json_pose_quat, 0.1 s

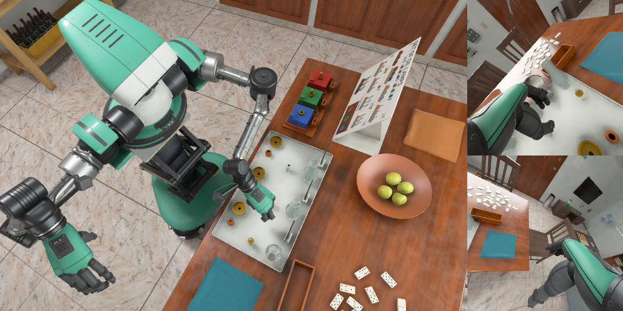R 397 -418 435, 0 0 -100, 94 -34 0, 96, tips 15 -12 123, 21 106 124, 4 106 125, -13 107 122, -28 104 102. L 570 -40 129, -1 1 -100, -99 10 1, 32, tips 15 -24 124, 24 -70 126, 6 -70 125, -10 -40 66, -22 -39 59. Base. Camera 755 -260 1092, -36 31 -88, 78 62 -10
{"right": {"position": [0.397, -0.418, 0.435], "rotation": [0.001, 0.819, 0.574, -0.002], "gripper": 0.096, "thumb": [0.015, -0.012, 0.123], "index": [0.021, 0.106, 0.124], "middle": [0.004, 0.106, 0.125], "ring": [-0.013, 0.107, 0.122], "little": [-0.028, 0.104, 0.102]}, "left": {"position": [0.570, -0.040, 0.129], "rotation": [0.000, -0.671, 0.742, 0.005], "gripper": 0.032, "thumb": [0.015, -0.024, 0.124], "index": [0.024, -0.070, 0.126], "middle": [0.006, -0.070, 0.125], "ring": [-0.010, -0.040, 0.066], "little": [-0.022, -0.039, 0.059]}, "base": [0.000, 0.000, 0.000]}

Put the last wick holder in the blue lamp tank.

{"right": {"position": [0.397, -0.417, 0.435], "rotation": [0.001, 0.818, 0.575, -0.002]}, "left": {"position": [0.585, -0.092, 0.126], "rotation": [0.001, -0.656, 0.755, 0.000], "middle": [0.006, -0.071, 0.126], "little": [-0.021, -0.039, 0.059]}}
